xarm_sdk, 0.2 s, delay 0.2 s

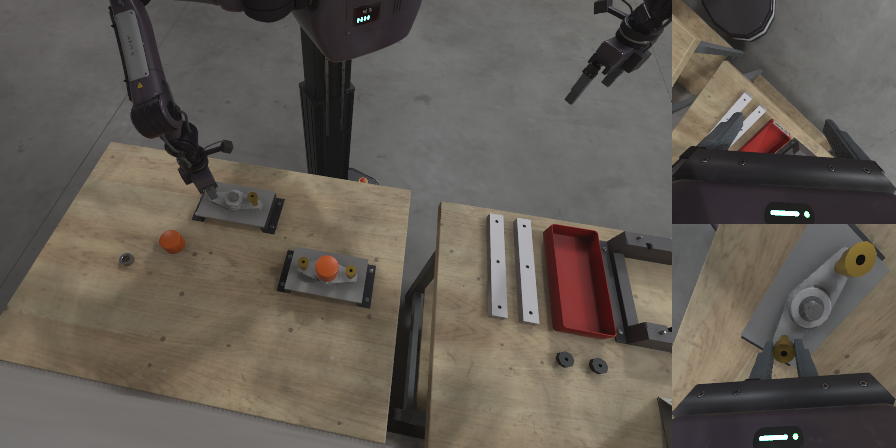R 121 -491 87, 0 1 -100, 100 1 0, 27. L 471 372 350, 0 0 -100, 0 100 0, 110. Base. Camera 744 -450 896, -40 23 -89, 48 87 1
right.set_servo_cartesian([121.5, -490.6, 87.4, -179.8, -0.3, 90.7])
right.set_gripper_position(206)
left.set_servo_cartesian([470.9, 371.9, 349.8, -180.0, -0.1, 180.0])
left.set_gripper_position(850)
base.move(0.0, 0.0, 0.0)

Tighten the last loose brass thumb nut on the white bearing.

right.set_servo_cartesian([120.8, -490.0, 86.8, -179.6, -0.6, 131.5])
right.set_gripper_position(322)
left.set_servo_cartesian([470.6, 372.4, 349.8, -180.0, -0.1, 180.0])
base.move(0.1, 0.0, 0.0)
